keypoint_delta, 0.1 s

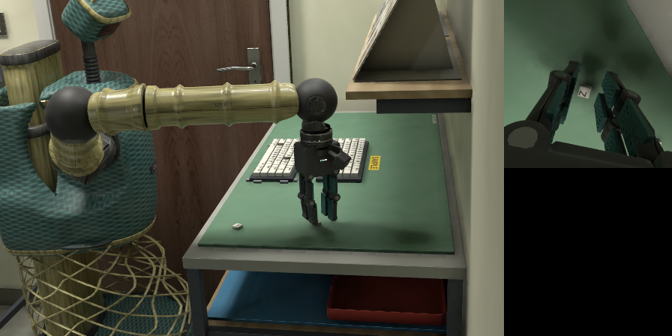R 99 554 1302, 0 100 0, -93 0 -36, 30. Base. Camera 600, -2 33 94, 100 7 0

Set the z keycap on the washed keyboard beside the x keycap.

R500512499 B500500500
